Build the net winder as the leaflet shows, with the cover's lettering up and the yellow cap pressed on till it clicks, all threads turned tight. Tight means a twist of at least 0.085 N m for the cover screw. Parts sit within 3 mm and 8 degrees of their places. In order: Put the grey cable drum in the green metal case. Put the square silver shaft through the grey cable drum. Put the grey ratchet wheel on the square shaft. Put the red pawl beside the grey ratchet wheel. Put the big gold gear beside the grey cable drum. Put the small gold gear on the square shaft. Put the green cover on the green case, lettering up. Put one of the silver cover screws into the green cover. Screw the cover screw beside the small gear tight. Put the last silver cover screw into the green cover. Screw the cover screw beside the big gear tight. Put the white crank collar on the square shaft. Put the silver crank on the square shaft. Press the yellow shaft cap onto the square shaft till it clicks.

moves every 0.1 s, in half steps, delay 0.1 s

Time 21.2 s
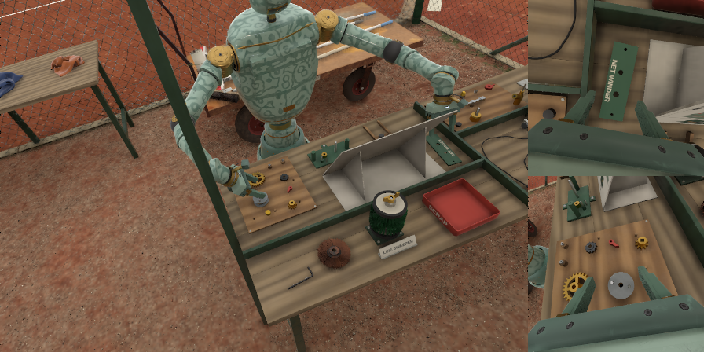C547 R462741453561576521532501405076e395696506 L644747504506595470402500479071e613699588

R500498500497500501500 L499508502
hold
hold
hold
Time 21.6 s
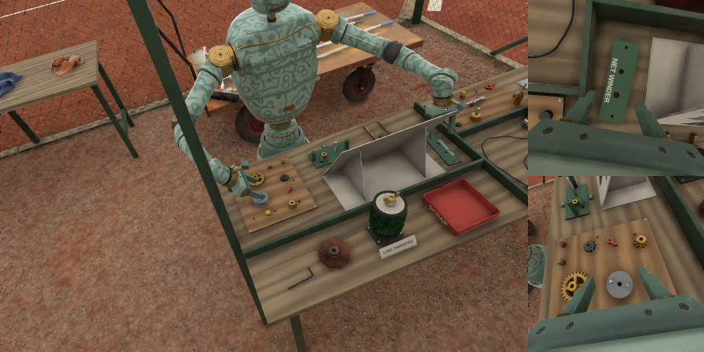C547 R462741453561577520532500405076e395695506 L644748504506595470402500479071e613699588

hold
hold
hold
L499498502
R501498503
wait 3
R497512501500500500497 L500498500
R496526500
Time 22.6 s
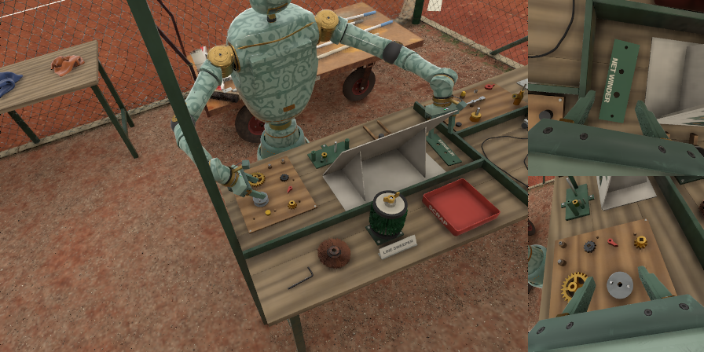C547 R462741453561577520532500405076e395695506 L644748504506595469402500479071e613699588

R497538501
R498544499500502500496
R498542499
R497534501
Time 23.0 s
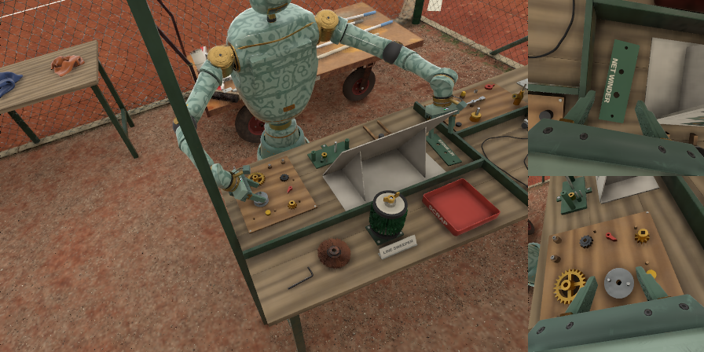C547 R462749453561576520531500405069e396699507 L644748504506595470402500479071e613699588

R499522502
R500510500500500500500
hold
R499500502500500500497
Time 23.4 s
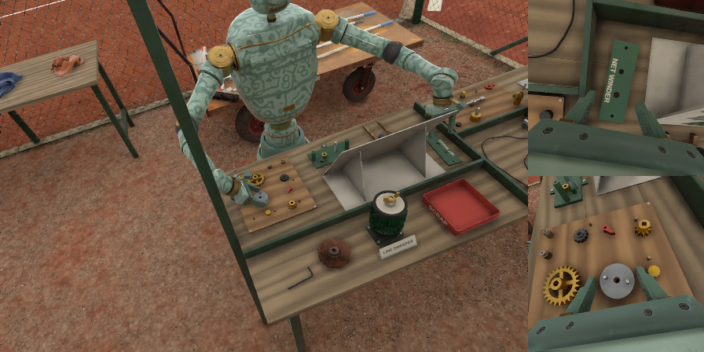C547 R461754453561576520531500405069e397700507 L644748504506595469402500479071e613699588

R499500502500500500476
hold
R500498500
hold
